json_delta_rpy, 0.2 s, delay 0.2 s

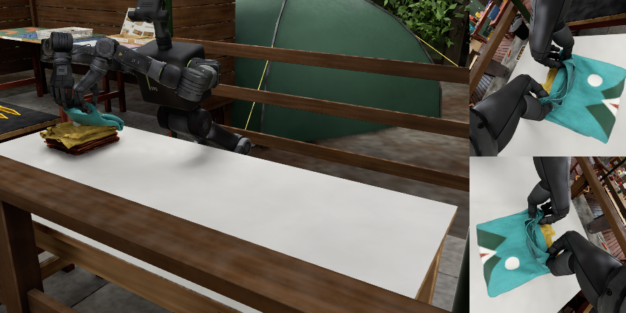R 560 -51 147, -11 -10 -99, 72 68 -15, 0, tips 11 49 120, 17 58 125, 3 61 127, -12 53 122, -27 54 109. L 561 62 146, -12 9 -99, -79 59 15, 2, tips 13 -43 122, 16 -60 125, 4 -60 125, -13 -54 122, -27 -55 109. Base. Camera 1640 1359 600, -78 -51 -36, -55 84 1

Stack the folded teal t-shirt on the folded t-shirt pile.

{"right": {"position": {"x": 8.8, "y": 0.0, "z": -6.4}, "rotation": {"roll": -0.8, "pitch": 1.6, "yaw": 0.2}}, "left": {"position": {"x": 7.9, "y": 0.6, "z": -7.0}, "rotation": {"roll": 0.7, "pitch": 1.0, "yaw": -0.2}, "grip": 0.00}}
